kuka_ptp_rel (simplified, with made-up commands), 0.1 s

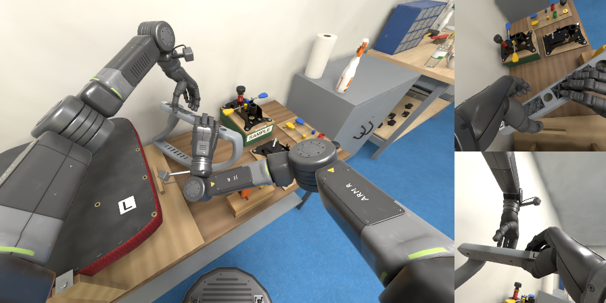R joints 71 -1 -113 84 -42 -105 122, 537 91 341, 98 8 -16, 17 -19 97, 15, tips 16 27 125, 22 57 125, 4 58 125, -12 58 122, -28 59 110. L joints 85 15 -59 45 72 -94 -10, 603 148 349, -37 17 -91, -72 57 40, 74, tips 15 -2 124, 21 -91 125, 4 -92 125, -12 -93 122, -28 -94 108. Torso joints 367. Base. Head 0 48. Camera 76 2 717, 66 0 -75, 0 -100 0

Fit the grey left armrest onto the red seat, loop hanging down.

R: GRIP(0.3)
R: SET_little({little_x 1.0, little_y -0.5, little_z 0.1})
L: PTP_REL {A1 -0.61, A2 0.51, A3 0.04, A4 1.03, A5 -0.06, A6 0.16, A7 0.35}
L: GRIP(74.5)
